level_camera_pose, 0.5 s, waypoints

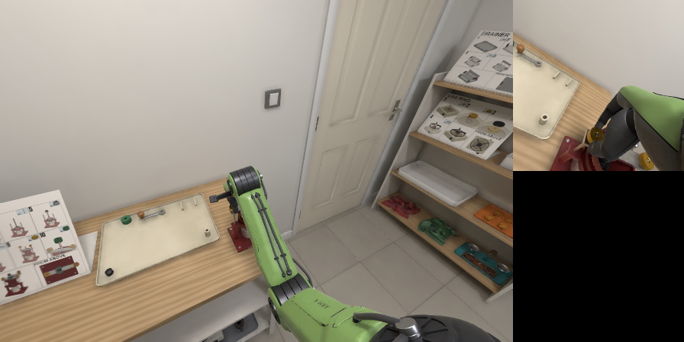R -80 533 500, 0 100 2, -33 -2 94, 10, tips 13 29 125, 16 63 125, 6 45 69, -10 42 61. Base. Camera 1581, 0 61 80, 100 0 0
R480633375500600502467498594010t500500500i500500500m500500500r500500500 B500500500

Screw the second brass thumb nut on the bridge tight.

R480633375500600502467498594016t496497499i506504500m500500499
